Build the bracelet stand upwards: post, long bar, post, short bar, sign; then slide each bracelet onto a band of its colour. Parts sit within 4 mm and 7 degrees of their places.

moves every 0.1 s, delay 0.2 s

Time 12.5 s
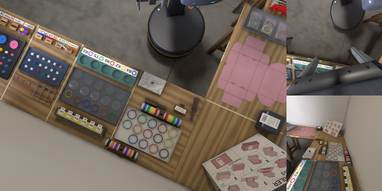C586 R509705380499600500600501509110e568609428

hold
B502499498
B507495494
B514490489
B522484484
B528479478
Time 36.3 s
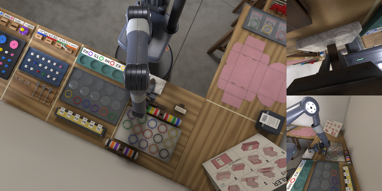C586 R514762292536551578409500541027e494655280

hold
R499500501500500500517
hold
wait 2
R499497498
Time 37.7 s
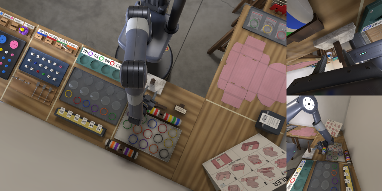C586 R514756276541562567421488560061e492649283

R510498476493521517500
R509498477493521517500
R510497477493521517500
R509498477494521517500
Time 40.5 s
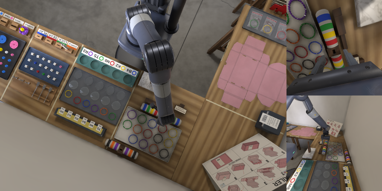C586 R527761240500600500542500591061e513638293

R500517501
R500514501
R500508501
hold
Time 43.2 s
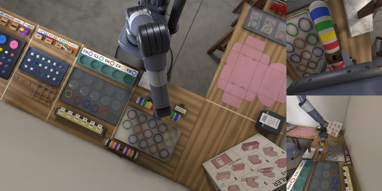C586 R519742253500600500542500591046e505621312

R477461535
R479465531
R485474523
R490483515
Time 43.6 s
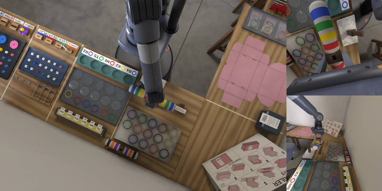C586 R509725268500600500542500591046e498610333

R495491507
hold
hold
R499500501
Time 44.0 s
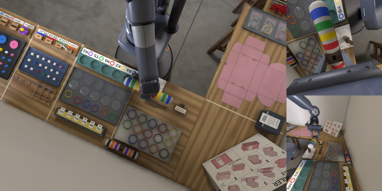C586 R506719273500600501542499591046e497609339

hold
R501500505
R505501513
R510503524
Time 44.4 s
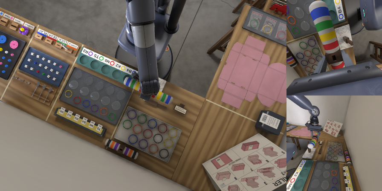C586 R506719274500600501542499591046e497609339

R514503533
R514505534
R511508530501500500500
R507510519
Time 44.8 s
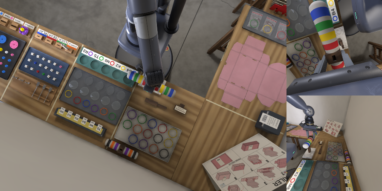C586 R512722288500600501542500591046e497607348

R503509509
R501508502
R500507500
R499508500
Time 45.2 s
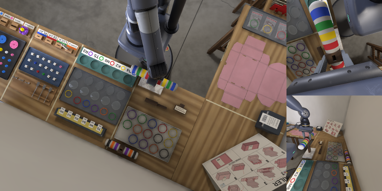C586 R514726291500600501542499591046e498607347

R499511501
R499514500
R499517500
R499518501
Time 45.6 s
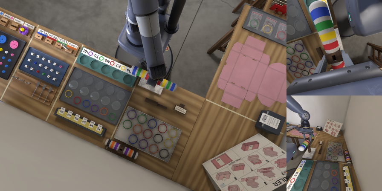C586 R514732291500600502542499591046e499608343

R499518501
R499517501
R499516501
R499512501
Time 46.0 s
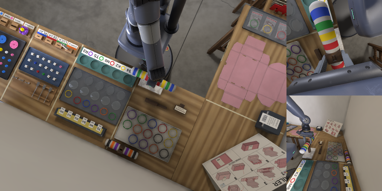C586 R514739291500600502542499591046e501610335

hold
hold
hold
hold
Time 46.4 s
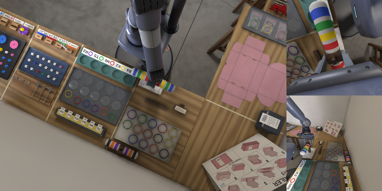C586 R514742291500600501542499591046e502611332

R499500500500500501516
hold
R500500501500500500500
hold
R499494500
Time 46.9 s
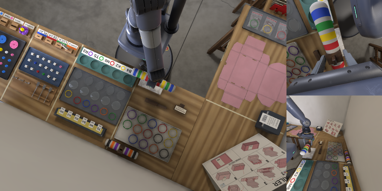C586 R514742291499600501542499591062e502611332

R499483500
R501473498501500501500
R503467495502500502500
R506473485504500506481
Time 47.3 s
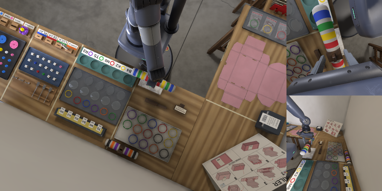C586 R514734290498600502542499591062e501609338

R508487469507500511500
R507507457508499515500
R503525451508499518500
R501539454507499519500
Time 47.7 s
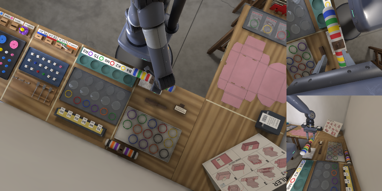C586 R517730279484598511542497591043e506613329

R500548463506498518500
R500551473506498517500
R500552481505499515500
R498543489503499511500
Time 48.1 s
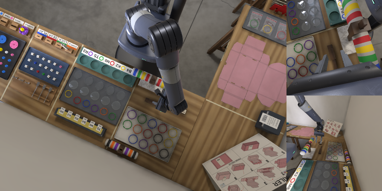C586 R517749261458588521541498591043e521634300

R495532495501499507500
R495518500
hold
R499501501500500500500
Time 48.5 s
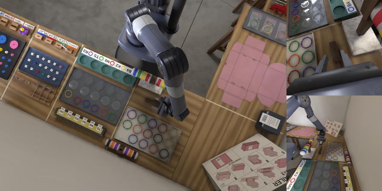C586 R516764258447582524541500591043e526648291

hold
hold
R496507503
R491515505499500499500
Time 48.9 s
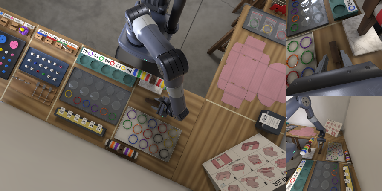C586 R516764258447582524541500591043e526649290

R489517505
R490515505
R491514505
R492511504
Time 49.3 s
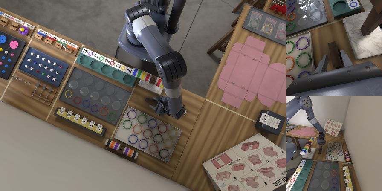C586 R512772260448582523541500591043e525652288

R495506502
hold
hold
R500499501500499500460
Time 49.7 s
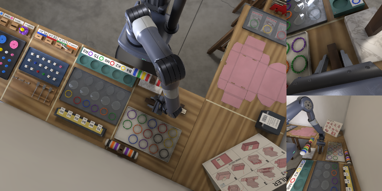C586 R510775261448582523541500591043e525653287

R500500501500499500460
R499500501500500500460
hold
hold
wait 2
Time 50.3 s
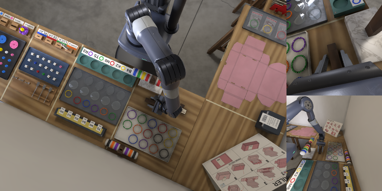C586 R510775261448582523540500592043e525653287

R500499501500500500466
hold
hold
hold
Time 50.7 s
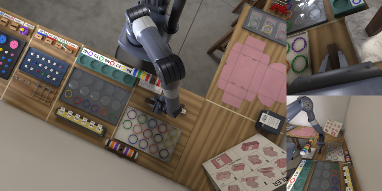C586 R510775261448582523540500592027e525653287

hold
R499489501500500499500
R499477502501499498500
R500470504503495493500
R502468507506491487500
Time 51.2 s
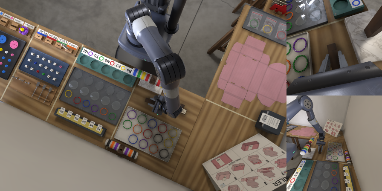C586 R510768261450583523539498592027e524649289

R502469509508487483500
R502471511509485481500
R502471512509485479500
R502471512509485479500
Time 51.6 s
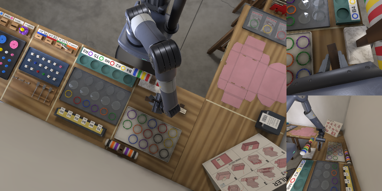C586 R511757264465590524520482596027e516635297

R502472513509484479500
R502473513510484479500
R502473514509484479500
R502474514509485479500
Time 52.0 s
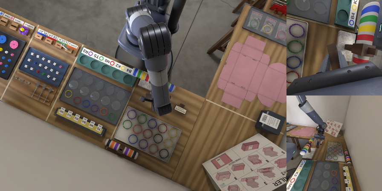C586 R512744270489594531489467594027e507626306

R502474515509485479500
R501474515508484479500
R501474515508484479500
R501475516508484478500
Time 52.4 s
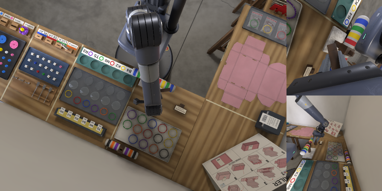C586 R513733276509590542457465583027e501621311

R501475516508485478500
R500477516508485478500
R500481517508485478500
R500485518508485479500
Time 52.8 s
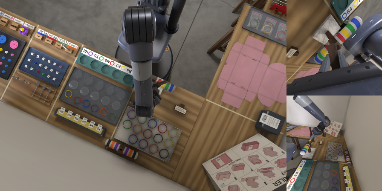C586 R514723282526579556429476566027e496620312

R501490519507485480500
R501496518507486481500
R500502513505490486500
R500506508503495492500
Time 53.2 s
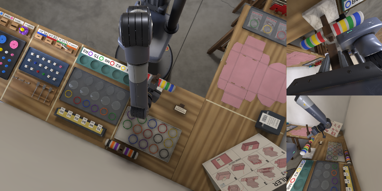C586 R515719291534561572411496545027e495622309

R500505505501498496500
hold
hold
hold
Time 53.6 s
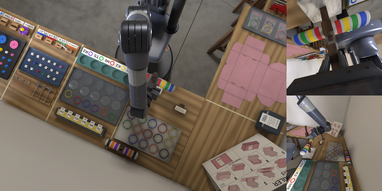C586 R515720292535558574409501542027e494624306

R499500501
R498502501500500501500
R498504501501500501500
R498505501
R499505501
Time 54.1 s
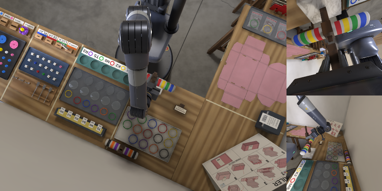C586 R514721292534558574409500542027e494625305

R499505501
R500504501
R499504501
R499504501
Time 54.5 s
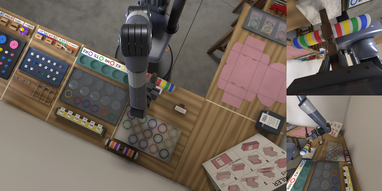C586 R514724292534557574409499542027e494626304

R500505501
R500505501
R499504501
R499504501
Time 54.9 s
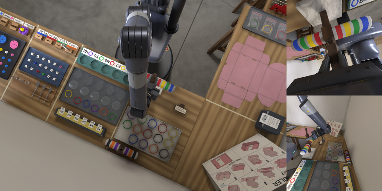C586 R514726292534557574409499542027e494627302

R500505501
R500505501
R499504501
R499503501
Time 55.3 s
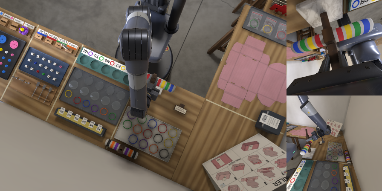C586 R514728292534557574409499542027e494628301

hold
hold
R499499501
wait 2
R500500501
R500500501500500500517
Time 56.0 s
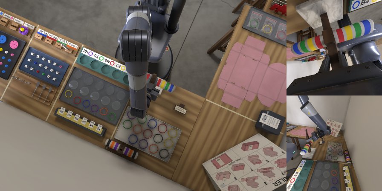C586 R514729292534557574409499542027e494629301

hold
hold
hold
R499499500
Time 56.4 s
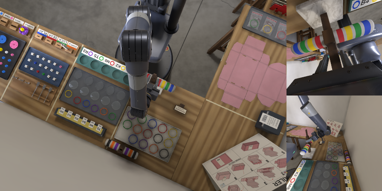C586 R514729292534557574409499542044e494629300

R496494494
R492489486
R490488477498502501500
R488490470497506503500
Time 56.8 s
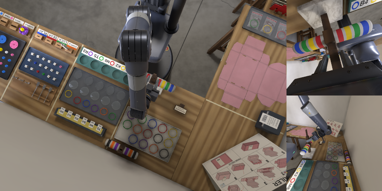C586 R513727289534558574409499542044e494629300

R486497462495512507500
R486506457492517511511
R485512453490521512500
R485514453490522513500
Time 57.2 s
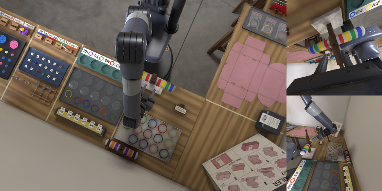C586 R507725272539567563418494557048e489631299

R484515452489522514500
R484516452489522514500
R483517452489523513500
R482517452489523513500
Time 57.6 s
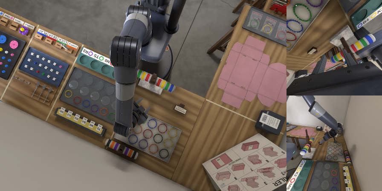C586 R500732251541582539443491581055e485633296

R481516452488523514500
R482517452488523514500
R482516452489523513500
R481517453489523513500
